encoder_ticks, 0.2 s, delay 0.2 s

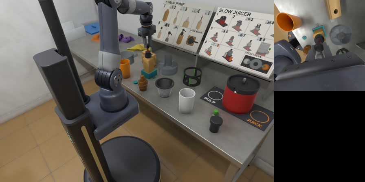R joints -17 21 87 0 73 112, 451 124 235, -1 0 -100, 100 -7 -1, 27. Torso joints 482. Base. Camera -293 -681 727, 48 62 -62, 75 -66 -9
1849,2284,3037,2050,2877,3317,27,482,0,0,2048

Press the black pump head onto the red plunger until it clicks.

1850,2289,3045,2050,2865,3316,18,482,0,0,2048
